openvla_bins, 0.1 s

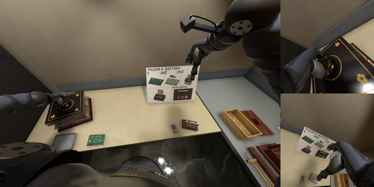R 210 -105 390, 0 65 76, 19 -75 63, 96, tips 15 -12 123, 21 106 124, 4 106 125, -13 107 122, -28 104 102. L -542 72 673, -6 64 77, 37 73 -58, 15, tips 15 -28 124, 23 -59 125, 6 -57 125, -10 -43 56, -22 -42 51. Base. Camera 678, 0 -65 -76

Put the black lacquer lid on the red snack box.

128 128 128 128 128 128 255 128 128 128 128 128 128 128 128 128 128 128 128 128 128 128 130 129 128 128 128 128 1 128 128 128 128 128 128 128 128 128 128 128 128 128 128 128 128 128 128
